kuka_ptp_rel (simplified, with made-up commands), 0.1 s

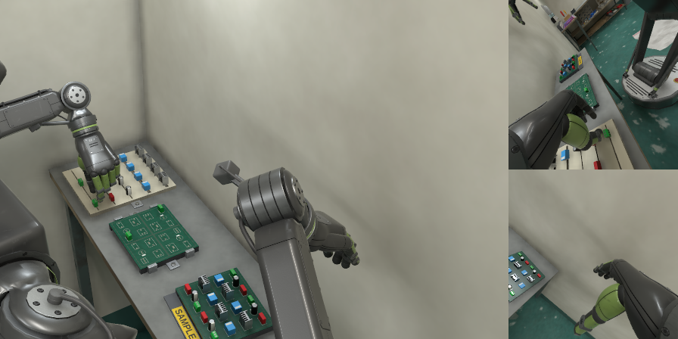R joints 65 66 -38 131 -111 98 -127, 411 -268 309, 0 0 -100, 100 0 0, 96, tips 15 -12 123, 21 106 124, 4 106 125, -13 107 122, -28 104 102. L joints 27 54 -22 80 95 -93 -89, 414 363 58, 0 -1 -100, 10 99 -1, 11, tips 15 -28 124, 15 -65 125, 6 -43 74, -10 -40 66, -22 -40 59. Torso joints 450. Base. Camera -88 -646 940, 57 57 -59, 73 -68 6

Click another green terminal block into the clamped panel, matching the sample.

L: PTP_REL {A1 0.39, A2 -0.20, A3 -0.44, A4 -1.11, A5 -0.38, A6 -0.47, A7 -0.99}
L: GRIP(11.6)
